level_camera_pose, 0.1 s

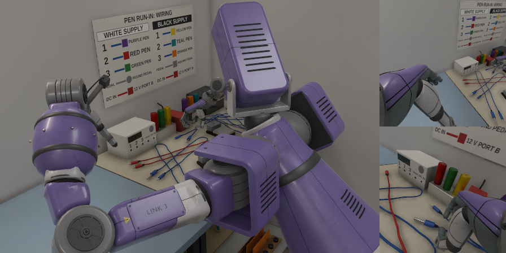R -18 621 1399, -10 96 -25, -93 0 37, 12, tips 17 27 106, 17 66 107, 6 43 74, -10 40 66. L -246 379 839, 37 87 33, 67 0 -74, 96, tips 15 12 123, 21 -106 124, 4 -106 125, -13 -107 122. Base. Camera 1456, -2 40 92, 100 5 0
R496655600490596475407500537012t500500500i500500500m500500500r500500500 L438595460537587533567500426096t500500500i500500500m500500500r500500500 B500500500

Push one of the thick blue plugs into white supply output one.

R493659596492596474405500530012m500500499r500500499
